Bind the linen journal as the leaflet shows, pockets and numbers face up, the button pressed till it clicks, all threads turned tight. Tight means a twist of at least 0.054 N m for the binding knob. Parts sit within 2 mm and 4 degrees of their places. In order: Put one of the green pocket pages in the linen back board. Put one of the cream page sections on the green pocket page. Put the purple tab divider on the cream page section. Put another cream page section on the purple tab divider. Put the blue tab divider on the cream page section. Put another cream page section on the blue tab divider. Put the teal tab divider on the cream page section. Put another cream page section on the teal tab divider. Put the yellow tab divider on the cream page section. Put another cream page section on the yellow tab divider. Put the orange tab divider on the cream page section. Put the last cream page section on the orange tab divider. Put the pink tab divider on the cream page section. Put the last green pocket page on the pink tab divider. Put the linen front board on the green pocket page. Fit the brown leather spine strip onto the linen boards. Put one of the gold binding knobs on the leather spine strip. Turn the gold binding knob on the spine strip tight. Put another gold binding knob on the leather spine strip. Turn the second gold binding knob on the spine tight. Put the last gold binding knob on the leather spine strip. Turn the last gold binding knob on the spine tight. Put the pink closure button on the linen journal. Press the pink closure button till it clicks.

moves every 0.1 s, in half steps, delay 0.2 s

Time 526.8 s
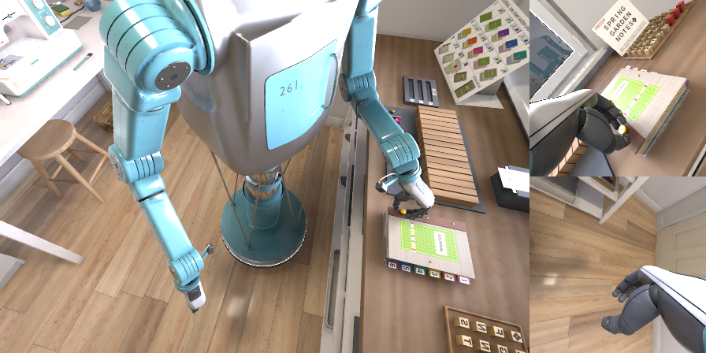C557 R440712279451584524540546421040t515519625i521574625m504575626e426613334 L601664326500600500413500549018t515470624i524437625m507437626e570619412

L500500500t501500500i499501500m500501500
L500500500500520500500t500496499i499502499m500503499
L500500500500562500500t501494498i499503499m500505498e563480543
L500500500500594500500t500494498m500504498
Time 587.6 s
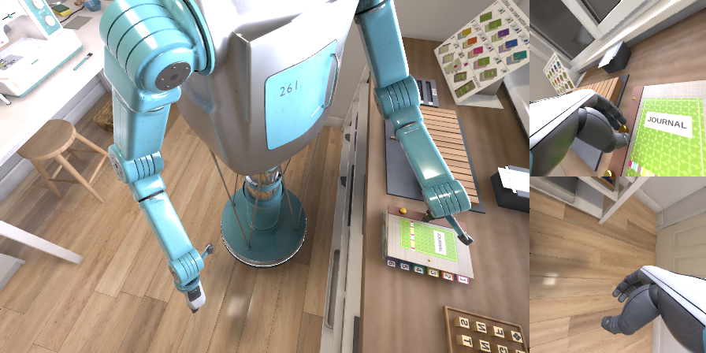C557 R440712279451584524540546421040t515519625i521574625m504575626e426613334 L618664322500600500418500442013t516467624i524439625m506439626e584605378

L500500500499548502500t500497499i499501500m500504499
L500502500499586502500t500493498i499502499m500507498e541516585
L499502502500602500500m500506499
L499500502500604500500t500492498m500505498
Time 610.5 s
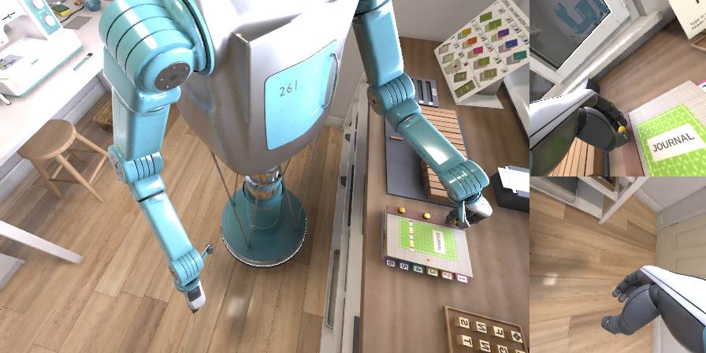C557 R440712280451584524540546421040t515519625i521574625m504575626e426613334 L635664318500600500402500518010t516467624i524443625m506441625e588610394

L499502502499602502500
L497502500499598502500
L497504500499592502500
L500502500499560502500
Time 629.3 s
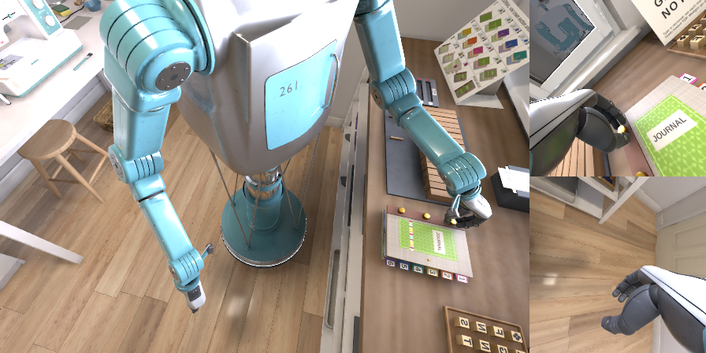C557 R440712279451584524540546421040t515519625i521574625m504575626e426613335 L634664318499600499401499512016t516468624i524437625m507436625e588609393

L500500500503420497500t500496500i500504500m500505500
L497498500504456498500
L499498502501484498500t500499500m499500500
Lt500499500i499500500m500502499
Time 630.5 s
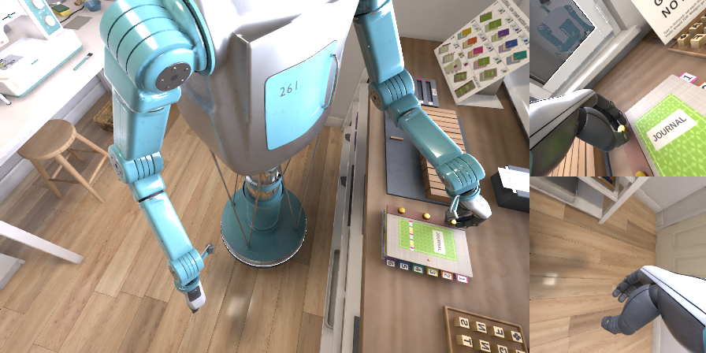C557 R439712279451584524540546421040t515519625i521574625m504575626e426613335 L634664318500600501407500538011t516465624i524440625m506439625e590609397

L502498501499594502500t500492497
L500500500499592502500
L502500501499576502500t500495498i500502499m500503499
L503498500499544502500t500499500i501500500m500501500
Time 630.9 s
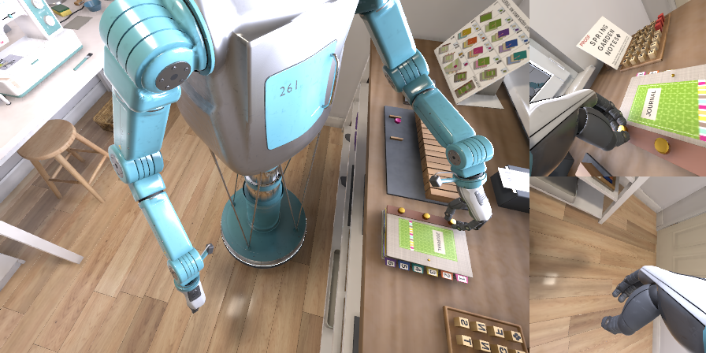C557 R440712279451584524540546421040t515519625i521574625m504575626e426613334 L634664318501600501447499585010t516465624i523440625m506439625e598604406

L501498498499506502500t500501500i500499500m500499500
L500500500499460502500t500501500i500498500m500498500
L498500499500428500500t500501500i499497500m500497500
L500500497500410500500
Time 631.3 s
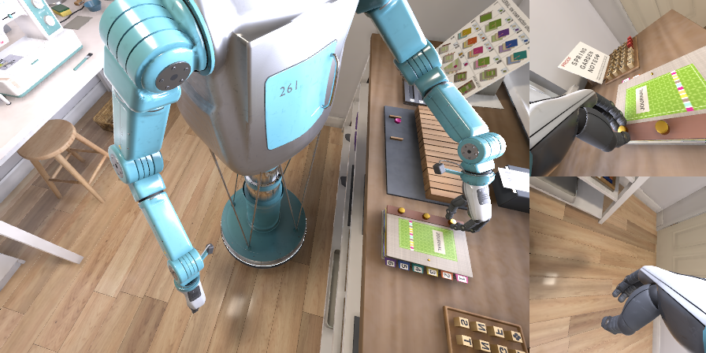C557 R440712279451584524540546421040t515519625i521574625m504575626e426613334 L634664318500600500467500594013t516467624i524439625m506438625e604599407

L501498498500404500500i500499500
L503498500500400497500t500502500i500501500
L503500500500400497500i501500500m500501500e449518427
L501500498501400498500
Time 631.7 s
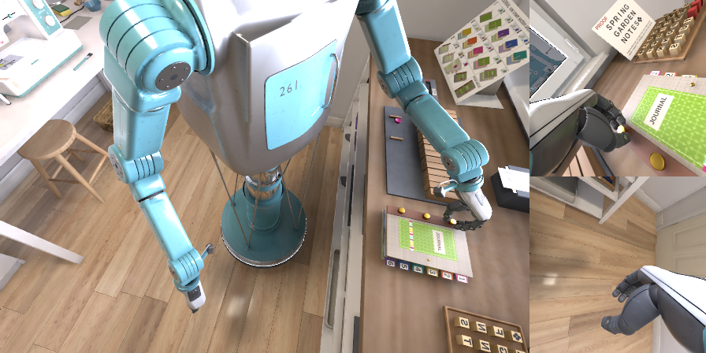C557 R440712279451584524540546421040t515519625i521574625m504575626e426613334 L634664318499600500416499555016t516467624i523437625m506436625e594607403

L501498498501400498500m501501500
L500498500501400498500
L500498500503408497500t499498500i500501500m500503500
L498498499503438497500t499496500i500504500m500505500
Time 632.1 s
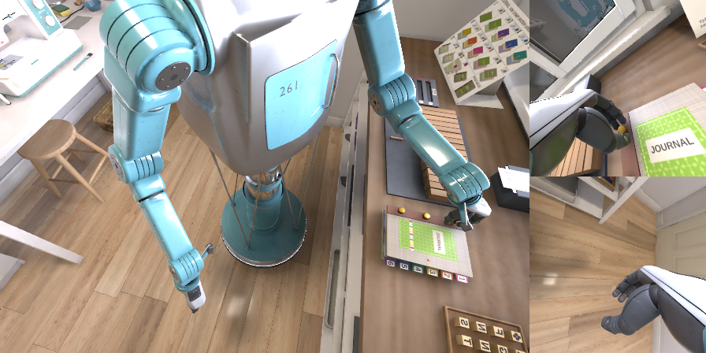C557 R440712279451584524540546421040t515519625i521574625m504575626e426613335 L634664318499600499401499484017t516469624i524437625m506437625e584608385

L497498500501472498500m500505500
L499500502t500496500i500504500m500500499
L500500500502506501500t500499500i499500500m500503499
L500500500500540500500t501495498i499502499m500504498e509528546
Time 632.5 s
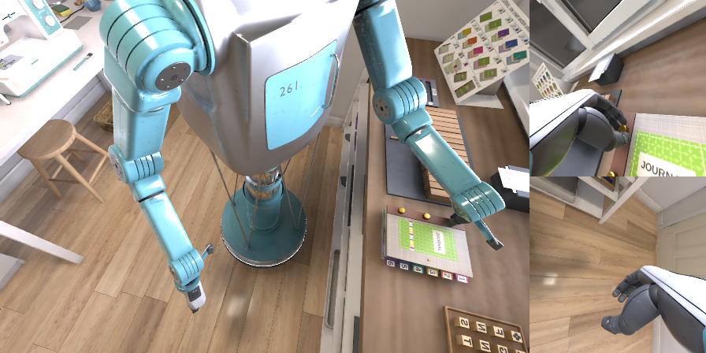C557 R440712279451584524540546421040t515519625i521574625m504575626e426613334 L634664318500600499414500449012t515467624i524439625m507439626e582601371

L500500500500576500500t501494498m500506498
L499500502500594500500t501493498i499503499
L499500502500598500500t500492498
L500500500500598500500t499491497i499504499e542508594
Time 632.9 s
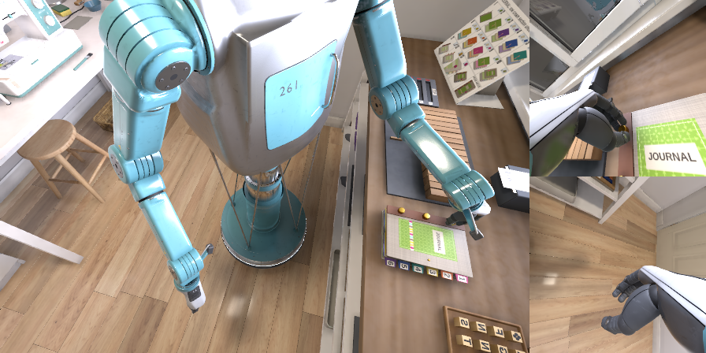C557 R440712280451584524540546421040t515519625i521574625m504575626e426613334 L634664318500600500400500493011t516466624i524440625m507440626e584608385

L500500500500596500500m499506498
L500500500499596502500
L500500500499596502500
L502500501499592502500
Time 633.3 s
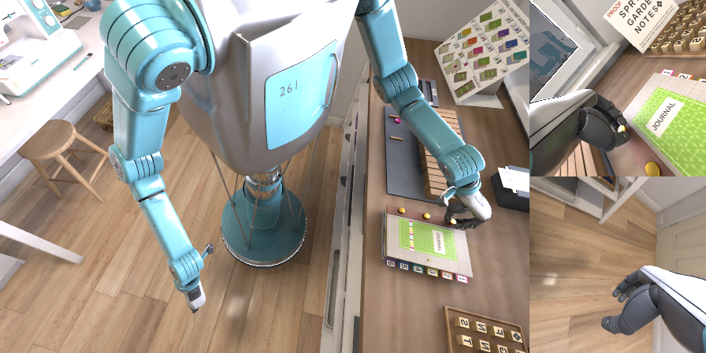C557 R440712280451584524540546421040t515519625i521574625m504575626e426613334 L634664318501600501416500554010t515465624i523440625m506439626e591609399

L502500501499586502500t500493498i500503499m500505498
L502500501499562502500t500497499i500501499m500502499
L502498501499528502500t501500500i500499500m500499500
L500500500500482503500t500501500i500498500m500498500
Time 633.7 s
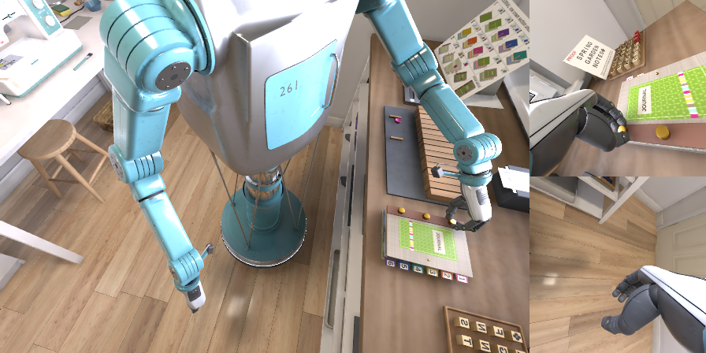C557 R440712279451584524540546421040t515519625i521574625m504575626e426613334 L634664318501600500470500595011t515466624i524440625m506440626e604599407

L498500499502440501500t500501500i500498500m500498500
L498500499500416500500t499501500m500498500
L501500498498406499500
L501500498501402498500e445534450
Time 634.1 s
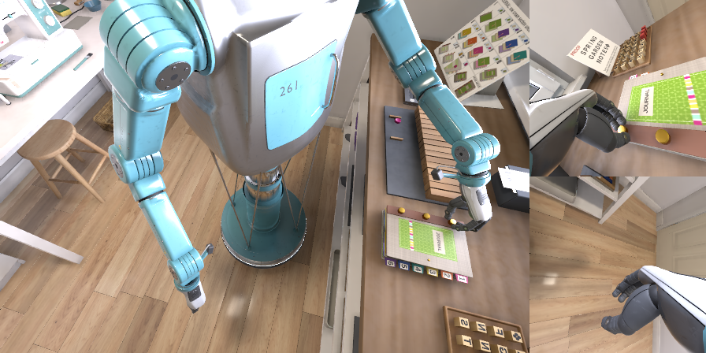C557 R440712279451584524540546421040t515519625i521574625m504575626e426613334 L634664318499600501447499585015t515467624i524438625m506437626e602601407

L501500498501400498500t500501500m500499500
L501498498500400497500
L500500500501400498500
L500500500501400498500
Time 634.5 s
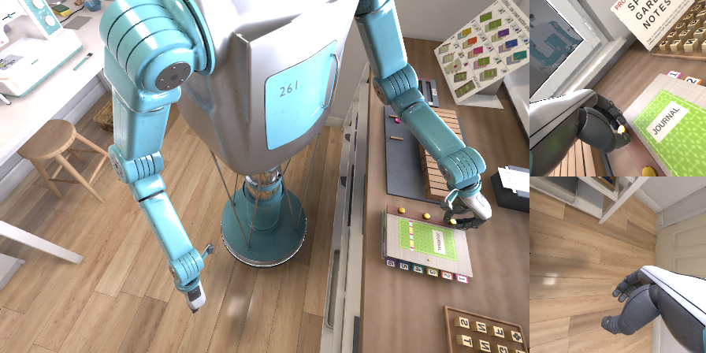C557 R440712279451584524540546421040t515519625i521574625m504575626e426613335 L634664318499600499402499520016t515468624i524438625m506436626e588609393

L500498500501402498500t500501500i500499500m501501499
L498498499501424498500
L497498500503462500500i500499501
hold
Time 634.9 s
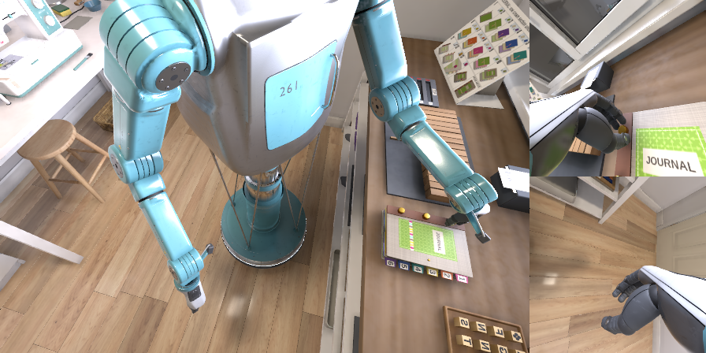C557 R440712279451584524540546421040t515519625i521574625m504575626e426613335 L634664318499600499408499460017t515469624i524437625m506436625e582605377

L499500502501498498500
hold
hold
L500500500500496500500t500496500i500506499m500504500
